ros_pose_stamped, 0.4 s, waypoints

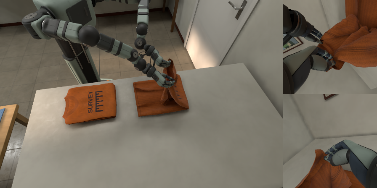R 735 27 1019, 66 63 -41, 69 -72 0, 1, tips 13 34 103, 17 48 105, 2 47 105, -11 44 103. L 648 128 1016, 63 61 -49, -70 72 0, 0, tips 15 -38 102, 18 -51 106, 1 -47 105, -11 -42 102. Base. Camera 889 -498 1701, -31 44 -84, 83 56 -2
right_pose: {position: {x: 0.7352, y: 0.0272, z: 1.0191}, orientation: {x: -0.780, y: -0.313, z: -0.503, w: 0.203}}
right_gripper: {position: 0.0006}
right_thumb: {thumb_x: 0.0130, thumb_y: 0.0343, thumb_z: 0.1032}
right_index: {index_x: 0.0172, index_y: 0.0479, index_z: 0.1055}
right_middle: {middle_x: 0.0023, middle_y: 0.0472, middle_z: 0.1047}
right_ring: {ring_x: -0.0114, ring_y: 0.0438, ring_z: 0.1028}
left_pose: {position: {x: 0.6476, y: 0.1282, z: 1.0161}, orientation: {x: -0.323, y: 0.799, z: 0.191, w: 0.470}}
left_gripper: {position: 0.0000}
left_thumb: {thumb_x: 0.0146, thumb_y: -0.0377, thumb_z: 0.1024}
left_index: {index_x: 0.0180, index_y: -0.0506, index_z: 0.1061}
left_middle: {middle_x: 0.0012, middle_y: -0.0471, middle_z: 0.1045}
left_ring: {ring_x: -0.0106, ring_y: -0.0421, ring_z: 0.1022}
base: {forward: 0.0000, left: 0.0000, turn_left: 0.000}

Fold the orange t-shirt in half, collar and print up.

right_pose: {position: {x: 0.7455, y: 0.0455, z: 1.0199}, orientation: {x: -0.778, y: -0.318, z: -0.500, w: 0.207}}
right_gripper: {position: 0.0000}
right_thumb: {thumb_x: 0.0186, thumb_y: 0.0694, thumb_z: 0.0801}
right_index: {index_x: 0.0163, index_y: 0.0238, index_z: 0.0924}
right_middle: {middle_x: 0.0040, middle_y: 0.0367, middle_z: 0.0992}
right_ring: {ring_x: -0.0108, ring_y: 0.0424, ring_z: 0.1021}
left_pose: {position: {x: 0.6561, y: 0.1447, z: 1.0164}, orientation: {x: -0.328, y: 0.797, z: 0.193, w: 0.468}}
left_thumb: {thumb_x: 0.0185, thumb_y: -0.0689, thumb_z: 0.0812}
left_index: {index_x: 0.0159, index_y: -0.0241, index_z: 0.0928}
left_middle: {middle_x: 0.0037, middle_y: -0.0361, middle_z: 0.0988}
left_ring: {ring_x: -0.0105, ring_y: -0.0417, ring_z: 0.1021}
base: {forward: -0.0119, left: -0.0052, turn_left: -0.017}
